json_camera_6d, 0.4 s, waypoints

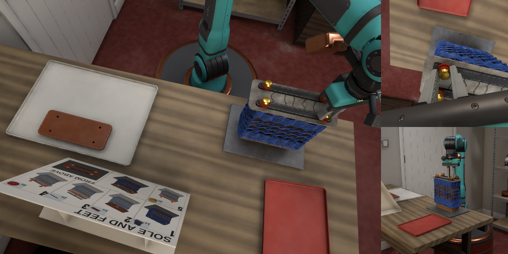R 348 -35 640, -5 40 91, -97 20 -14, 21. Base. Camera 826, 5 -40 -91
{"arm": {"position": [0.348, -0.035, 0.640], "rotation": [0.239, 0.894, -0.380, -0.970, 0.201, -0.137], "gripper": 0.021}, "base": [0.000, 0.000, 0.000]}

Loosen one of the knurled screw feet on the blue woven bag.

{"arm": {"position": [0.348, -0.035, 0.639], "rotation": [-0.625, 0.703, -0.339, -0.779, -0.587, 0.219], "gripper": 0.031}, "base": [0.000, 0.000, 0.000]}
